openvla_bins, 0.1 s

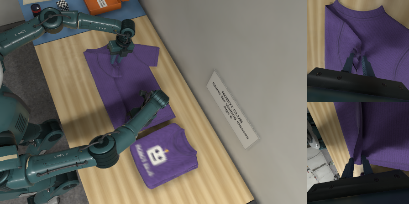R -102 107 1178, -60 56 57, 68 -2 73, 24. L -179 -198 1336, -35 53 77, 84 -19 51, 26. Base. Camera 1134, 10 -46 -88

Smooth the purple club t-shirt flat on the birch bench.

129 127 128 128 131 126 57 130 128 128 128 130 127 59 128 128 128
